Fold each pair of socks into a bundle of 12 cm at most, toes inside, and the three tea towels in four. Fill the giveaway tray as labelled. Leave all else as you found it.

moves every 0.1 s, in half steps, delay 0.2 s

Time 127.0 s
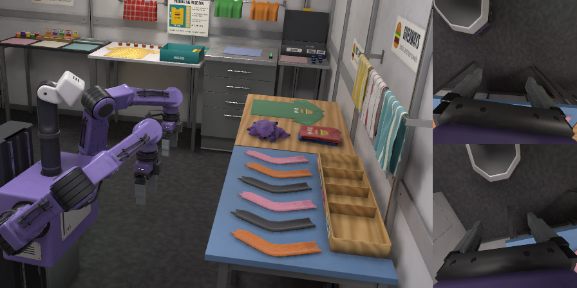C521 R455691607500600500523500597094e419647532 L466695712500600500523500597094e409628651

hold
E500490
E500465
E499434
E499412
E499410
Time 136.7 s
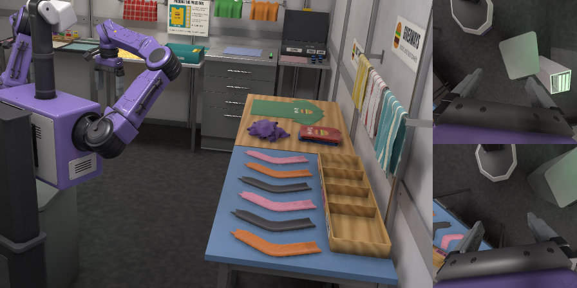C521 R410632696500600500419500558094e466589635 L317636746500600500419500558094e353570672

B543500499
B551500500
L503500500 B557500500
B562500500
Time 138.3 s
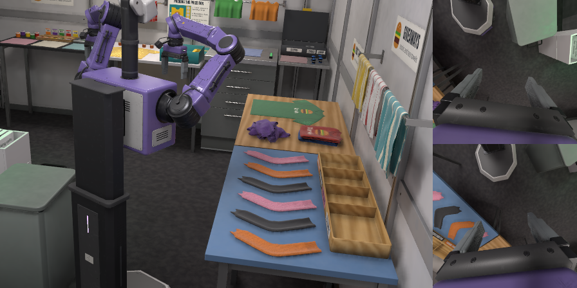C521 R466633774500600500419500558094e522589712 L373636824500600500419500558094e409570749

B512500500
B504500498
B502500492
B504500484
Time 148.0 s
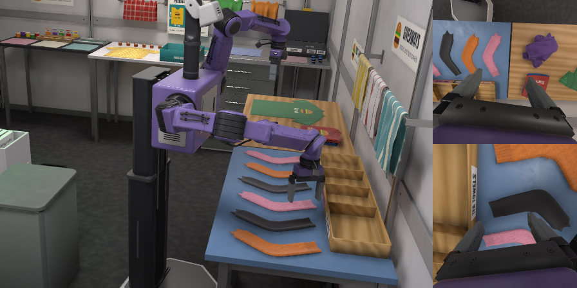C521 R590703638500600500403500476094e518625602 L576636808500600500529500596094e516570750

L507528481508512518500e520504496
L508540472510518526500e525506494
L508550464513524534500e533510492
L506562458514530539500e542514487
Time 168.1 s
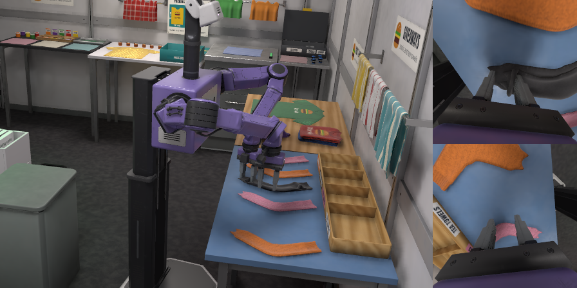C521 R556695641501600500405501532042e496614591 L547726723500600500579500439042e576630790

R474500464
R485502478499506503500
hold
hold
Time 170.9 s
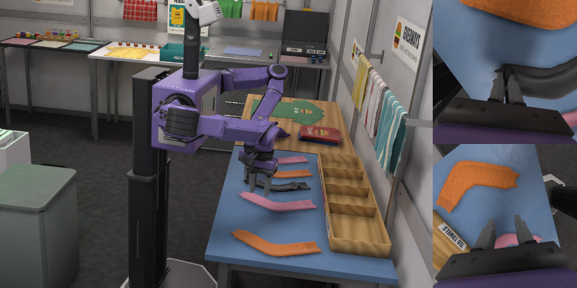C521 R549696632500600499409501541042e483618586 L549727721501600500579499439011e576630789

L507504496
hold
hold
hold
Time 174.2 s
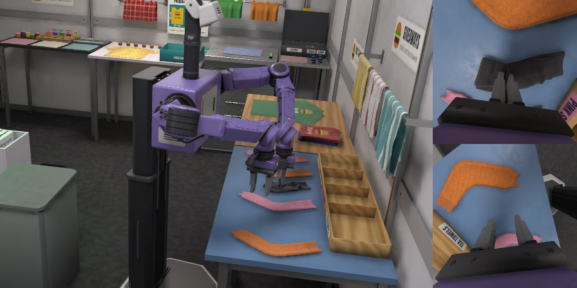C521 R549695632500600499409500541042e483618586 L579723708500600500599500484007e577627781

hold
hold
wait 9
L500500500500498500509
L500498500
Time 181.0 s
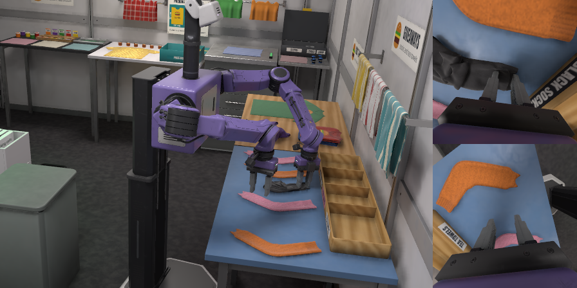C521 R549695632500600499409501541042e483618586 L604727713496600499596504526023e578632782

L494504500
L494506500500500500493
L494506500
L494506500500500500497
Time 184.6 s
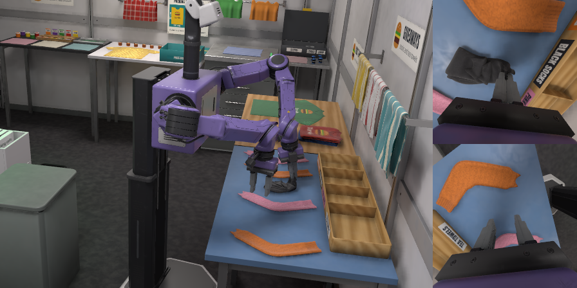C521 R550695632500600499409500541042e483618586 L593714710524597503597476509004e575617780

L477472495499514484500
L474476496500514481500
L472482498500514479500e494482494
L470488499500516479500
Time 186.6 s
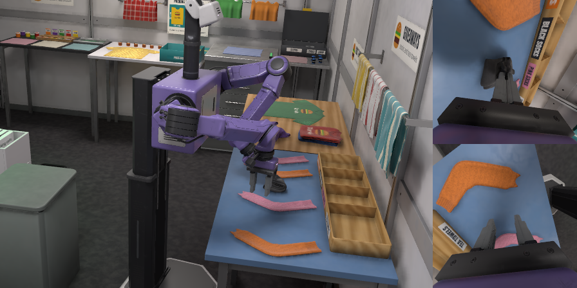C521 R549695632500600499409500541042e483618586 L571716710572567483565426484004e574618756

hold
L498502501499500498500
L500500500
hold
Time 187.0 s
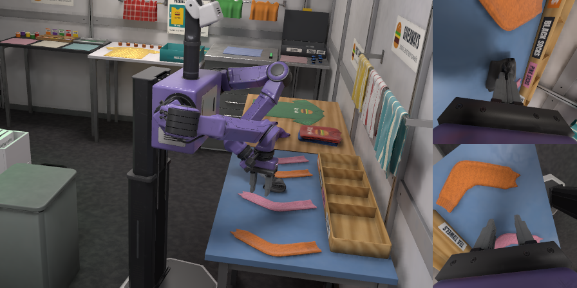C521 R549695632500600499409500541042e483618586 L570719711574564481562423485004e574620753

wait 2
L498504501
L496508501
L494512502
L494512500
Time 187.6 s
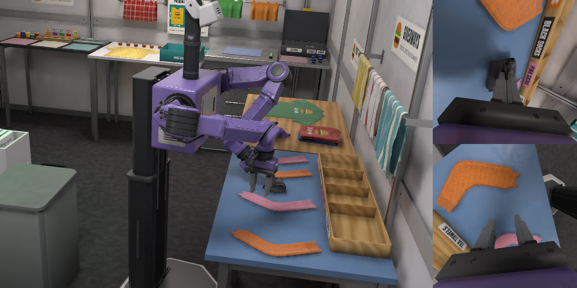C521 R549695632500600499409500541042e483618586 L570719711575564481562423485004e574620753

L494510500
L494510500502500499510
hold
L498502501501500502512
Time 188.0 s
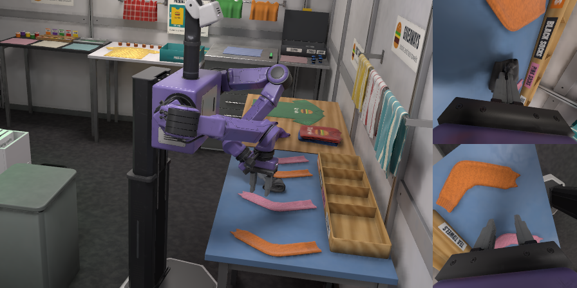C521 R549695632500600499409500541042e483618586 L568721711575564481562423485004e574623751

L498498501
L496494501
L490492503
L487488504e497500499
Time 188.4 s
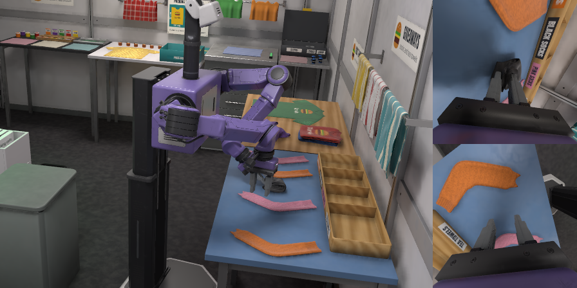C521 R549695632500600499409500541042e483618586 L568721711574565482563424484020e573623751

L480484504e497500497
L478480505500500500510e497496499
L481478506501496504500e497488503
L485478505503492510500e500482515
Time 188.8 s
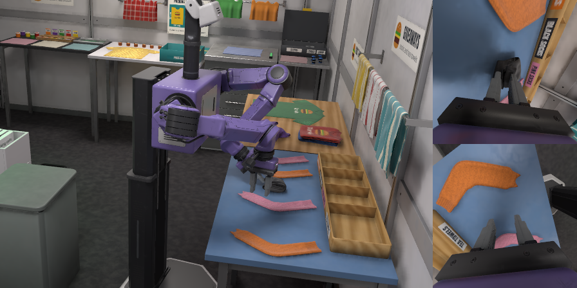C521 R549695632500600499409500541042e483618586 L565719711574565482563424485020e573622751

L487474504503486518500e501474529
L487472504505482522540e504472539
L490472503501478523540
L494476502498474521534
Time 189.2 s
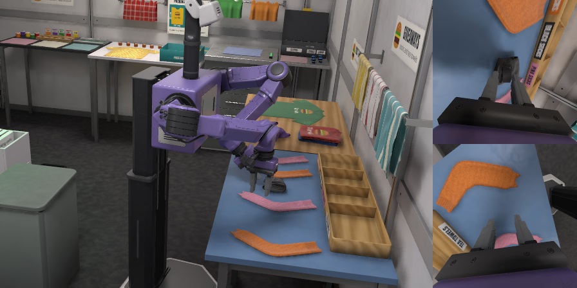C521 R549695632500600499409500541042e483618586 L562715712570570487569429487045e573618755

L499478498498472520500
L503480497498470520500
L505482496498470520500
L506482498497470518500
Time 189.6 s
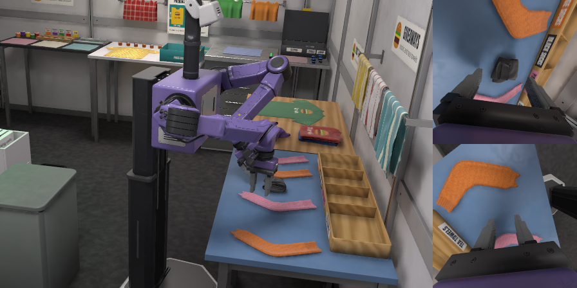C521 R549695632500600499409500541042e483618586 L561710712562579497579438499094e573614761

L510484497495470518500e503496530
L510484497495472518500e504500532
L511486496495472518500e503502530
L511488496497470518500e503502524
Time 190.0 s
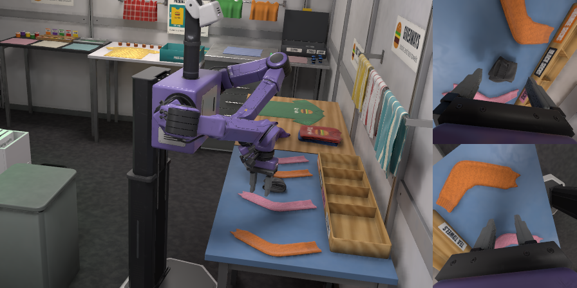C521 R549695632500600499409500541042e483618586 L562708712553584505583446514094e573613765

L511490496497470518500e502502520
L511492496498470520500
L511494496496472520500
L511496496495470518500
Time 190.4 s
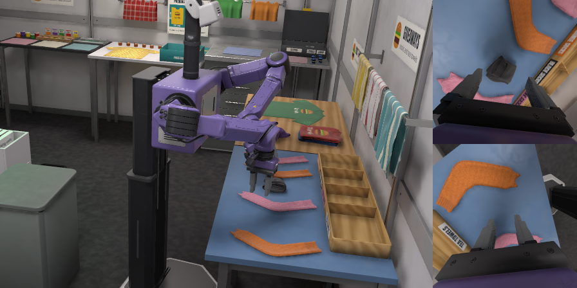C521 R549695632500600499409500541042e483618586 L564705711540591512585458532094e574613770

L510498497495470516500
L510500497493470513500
L510500497491470511500e501506516
L510500497490468509500e503510518
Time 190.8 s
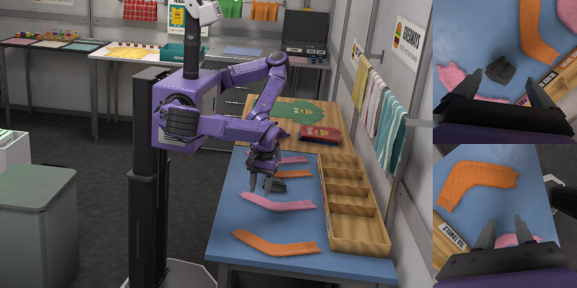C521 R549695632500600499409500541042e483618586 L566704711527595516581469549094e574614773

L510500497490468507500e503510518
L510502497490468507500
L509502495490468507500
L509502495490468507500
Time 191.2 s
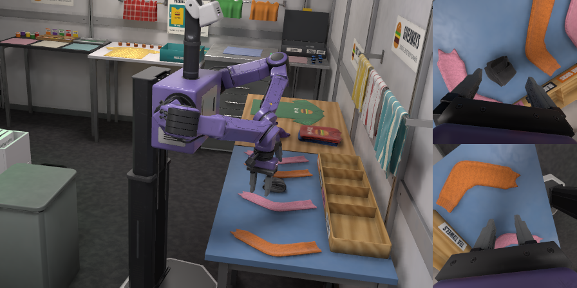C521 R549695632500600499409501541042e483618586 L568705710519597514571476566094e575615776

L511502496488468508500
L511502496488468508500
L510504497488468510500e502514518
L510504497490468509500e502514518
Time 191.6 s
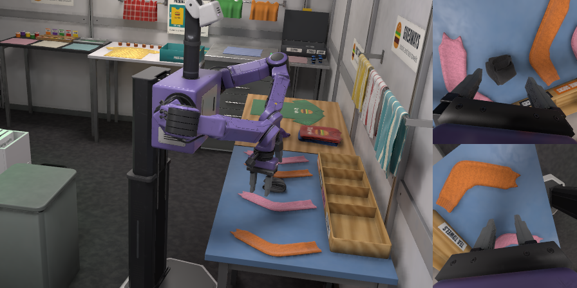C521 R549695632500600499409500541042e483618586 L570705709512599511558485580094e575616779

L510506497490468507500e502514520
L511504496490468507500
L510504497490470507500
L508506498492474507500
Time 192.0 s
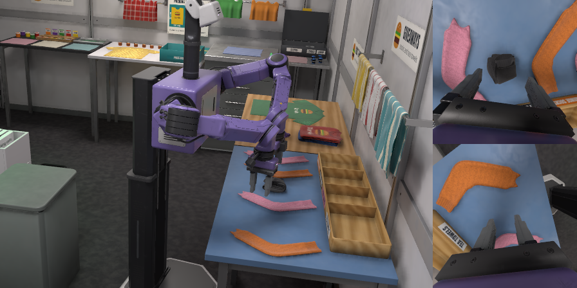C521 R549695632500600499409501541042e483618586 L572706709505600506541493591094e575618783

L506506498493480504500
L506504498495486504500
hold
L502500499498496501500
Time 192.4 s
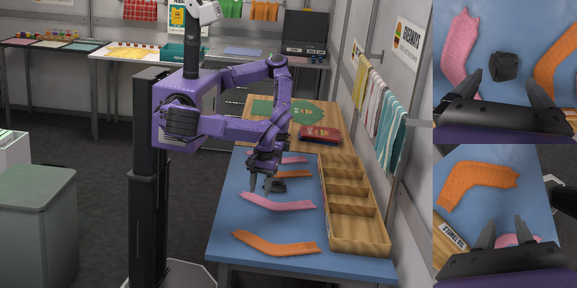C521 R549695632500600499409500541042e483618586 L573707708501600501527499596094e575619785

hold
hold
hold
L500506500499500498500
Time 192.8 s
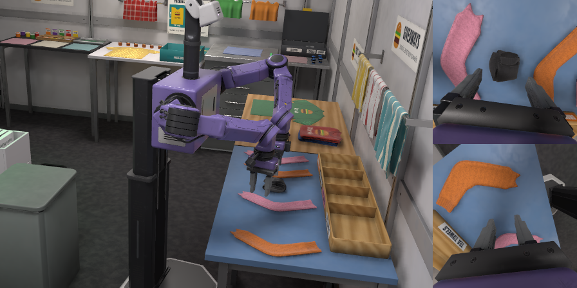C521 R549695632500600499409500541042e483618586 L574707708500600500524500597094e575619785

L500516500498500494500
L500526500499500490500e504514492
L501534497498502488500
L501538497496502487500
L501540497496500487500
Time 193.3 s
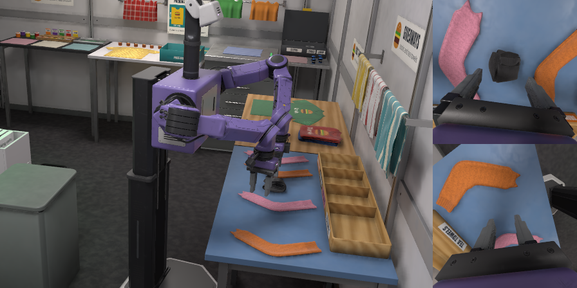C521 R549695632500600499409500541042e483618586 L574710708504600499524500597094e575621784

L502540499495500485500
L502540499495500485500
L502540499495500485500e505520490
L502538499495500485500e505520490
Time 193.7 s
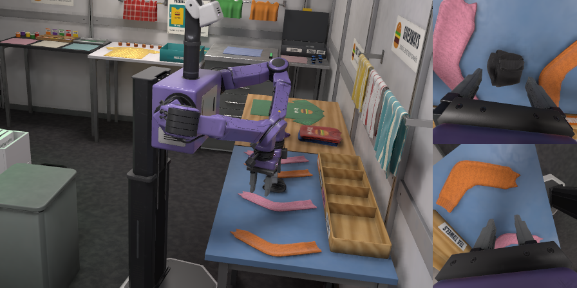C521 R549695632500600499409501541042e483618586 L574717707513599497524500597094e576623782

L502536499496500487500e505520488
L502532499496500489500e504518486
L500524500497500490500e503514489
L500516500498500492500e502510493
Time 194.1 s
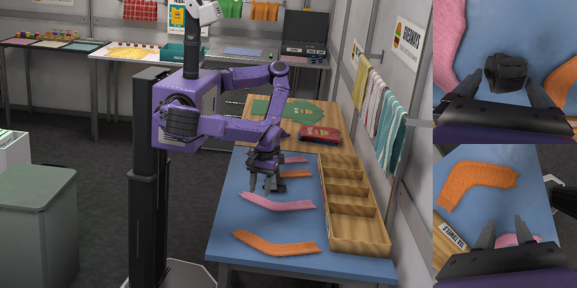C521 R549695632500600499409500541042e483618586 L575723707520598495524500597094e577626780

L500510500
L500504500
hold
hold
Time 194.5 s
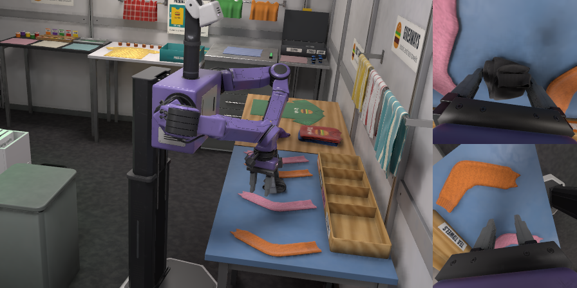C521 R549695632500600499409500541042e483618586 L575727707525597494524500597094e578628779

L500500500500500500489
hold
hold
hold
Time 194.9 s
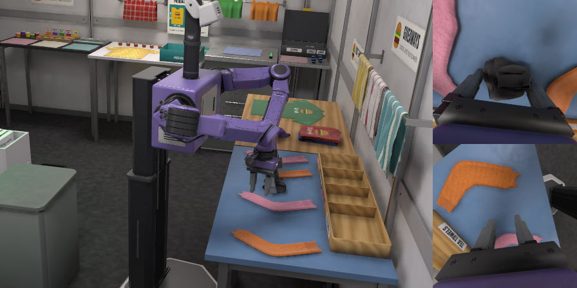C521 R549695632500600499409500541042e483618586 L575727707525597494524500597083e577628779

L500498500500500500488
hold
hold
hold
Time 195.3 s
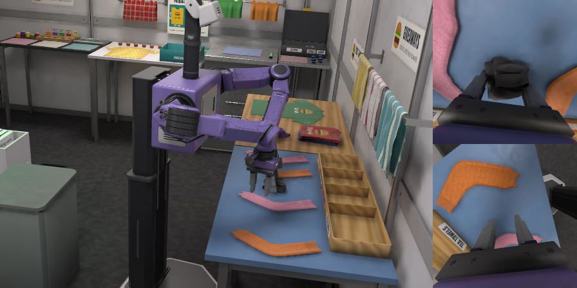C521 R549695632500600499409500541042e483618586 L575727707525597494524500597071e578628779

L500500500500500500490
hold
L500500500500500500497
hold
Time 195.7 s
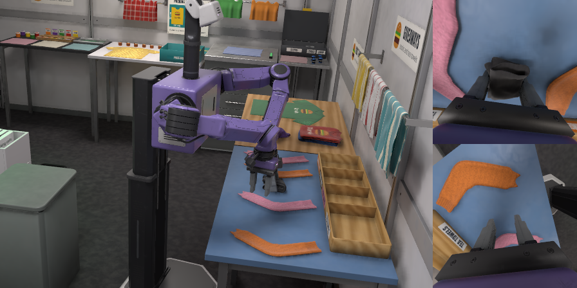C521 R549695632500600499409500541042e483618586 L575727707525597494524500597061e577628779

L500500500500500500490
hold
hold
hold
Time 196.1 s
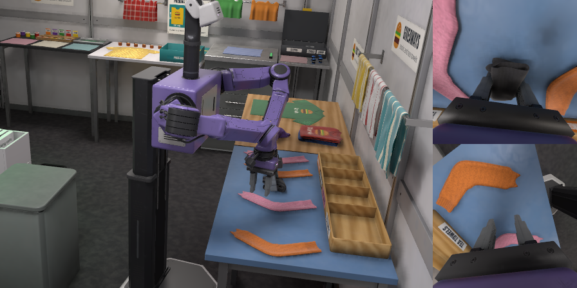C521 R549695632500600499409500541042e483618586 L575727707525597494524500597048e577628779

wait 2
L498500501500500500490
L500500500500500500490
hold
L500500500500500500503
L500500500500500500494
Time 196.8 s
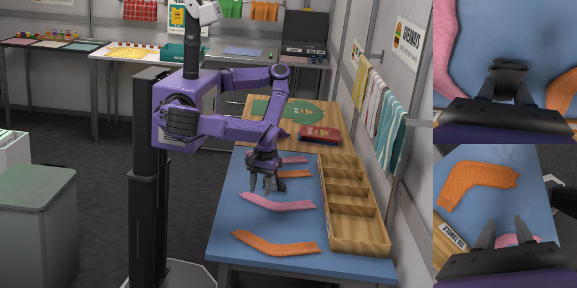C521 R549695632500600499409500541042e483618586 L575727707525597494524500597038e577628779

hold
hold
hold
hold
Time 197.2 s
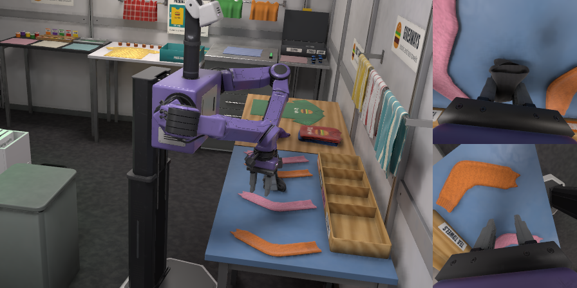C521 R549695632500600499409500541042e483618586 L575727707525597494524500597033e577628779

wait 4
L501492502
L501484502
L503470501
L507462502
L513458502e493478519
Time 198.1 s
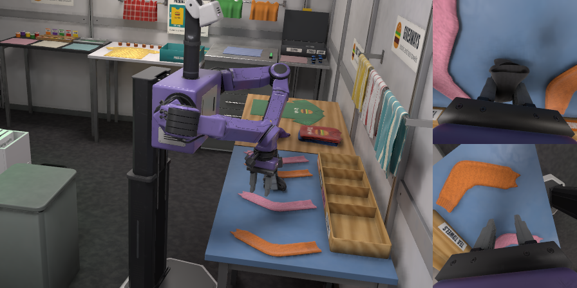C521 R549695632500600499409500541042e483618586 L575725707525597494524500597033e577626780

L518458503e493480519
L522462504500498500500e493482519
L526464504e493482519
L529472506e494490514
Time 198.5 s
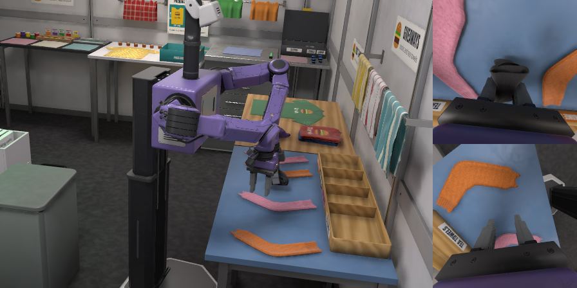C521 R549695632500600499409500541042e483618586 L577718708525597494524500597033e576622783

L528476504500498500500e495492512
L522484504e497494509
L518488503e497498505
hold
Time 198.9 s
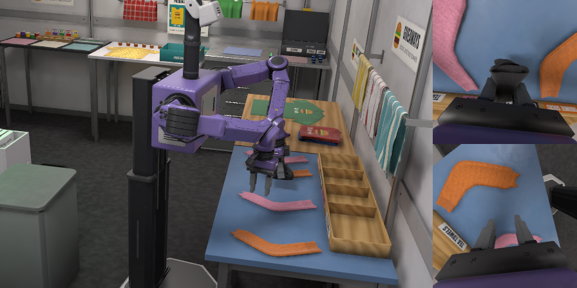C521 R549695632500600499409500541042e483618586 L582713708525597494523500597033e575620785

hold
hold
hold
L512494505500498500500
L526488509
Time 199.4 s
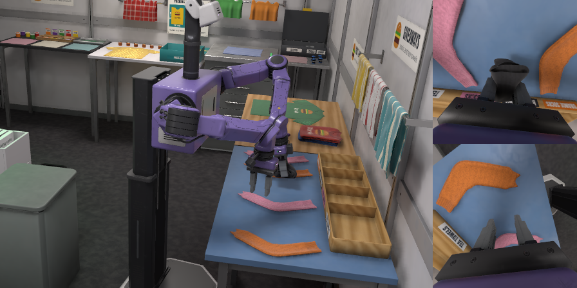C521 R549695632500600499409500541042e483618586 L584712709525597494523500597033e575620786

L547480515500496500500
L558478518
L567476519502496499500e495500523
L571476520502496499500e496504520
